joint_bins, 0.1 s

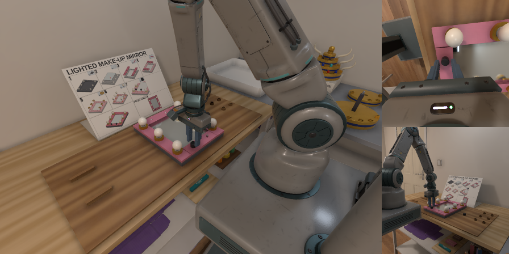R joints -27 33 -35 142 65 21 28, 368 -24 68, 1 1 -100, 100 -8 1, 29. Torso joints 541. Base. Camera 19 410 534, 52 -62 -59, -77 -64 0

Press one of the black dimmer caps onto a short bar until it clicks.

128 128 128 128 128 128 128 67 128 128 128 128
